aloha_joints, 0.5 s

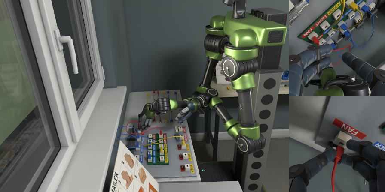R joints -42 16 96 119 91 95, 586 30 60, 53 -2 -85, -46 83 -31, 9, tips 0 -9 144, 12 23 146, -12 11 144. L joints -66 -25 140 86 103 93, 361 133 152, 78 21 -58, 30 69 65, 15, tips 0 17 145, 12 -15 146, -12 -15 146. Torso joints 491. Base. Camera 457 1300 877, 6 -90 -44, -100 -3 -8
[-1.147, -0.433, 2.439, 1.496, 1.790, 1.630, 0.12, 0.000, 0.017, 0.145, 0.012, -0.015, 0.146, -0.012, -0.015, 0.146, -0.724, 0.288, 1.670, 2.072, 1.595, 1.653, 0.07, 0.000, -0.009, 0.144, 0.012, 0.023, 0.146, -0.012, 0.011, 0.144, 0.491, 0.000, 0.000, 0.000]

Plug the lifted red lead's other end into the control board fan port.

[-1.143, -0.432, 2.438, 1.498, 1.786, 1.630, 0.11, 0.000, 0.016, 0.145, 0.012, -0.015, 0.146, -0.012, -0.015, 0.146, -0.722, 0.278, 1.642, 2.075, 1.574, 1.686, 0.00, 0.000, 0.006, 0.137, 0.012, 0.023, 0.146, -0.012, -0.010, 0.133, 0.491, 0.000, 0.000, 0.000]
